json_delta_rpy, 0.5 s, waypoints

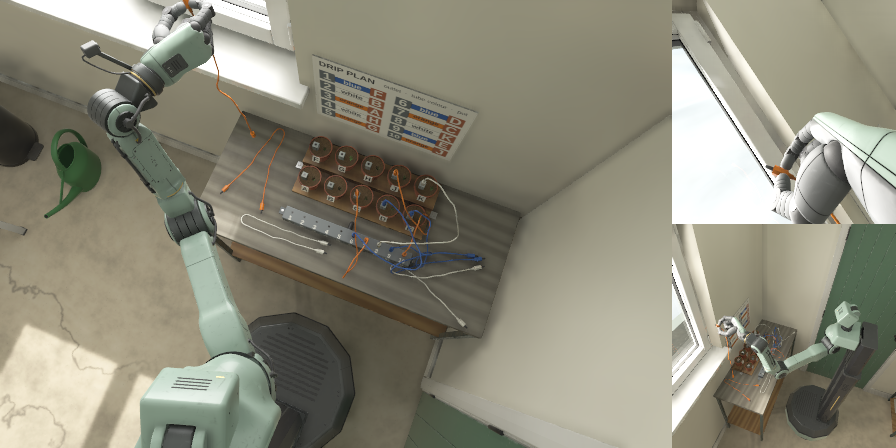R 714 358 725, 92 33 -21, 38 -88 27, 1, tips 23 40 129, 25 67 131, 8 54 76, -13 52 67. Base. Camera 231 -148 1519, 22 10 -97, 38 -92 0

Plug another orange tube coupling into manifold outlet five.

{"arm": {"position": {"x": 0.5, "y": 0.9, "z": -0.3}, "thumb": {"thumb_x": 0.8, "thumb_y": 4.5, "thumb_z": -1.5}, "index": {"index_x": 0.9, "index_y": -5.5, "index_z": -2.7}, "middle": {"middle_x": 0.0, "middle_y": 0.2, "middle_z": 0.1}, "ring": {"ring_x": 0.0, "ring_y": -0.5, "ring_z": 0.3}}}
